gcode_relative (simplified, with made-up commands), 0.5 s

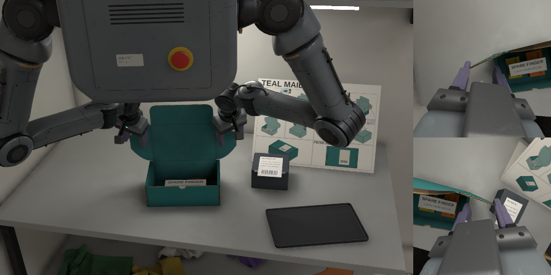R 418 -162 183, 44 -1 -90, 40 -89 21, 55. L 416 140 184, 45 1 -89, -39 -90 -21, 52. Base. Camera -990 -120 994, 87 2 -50, 0 -100 -3

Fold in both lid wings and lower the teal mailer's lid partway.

T1 G91 G1 X-35.0 Y24.1 Z-3.9 A5.3 B-2.3 C-9.5 S32.1
T2 G91 G1 X-34.5 Y-24.4 Z-3.9 A-5.3 B-2.2 C9.5 S31.8
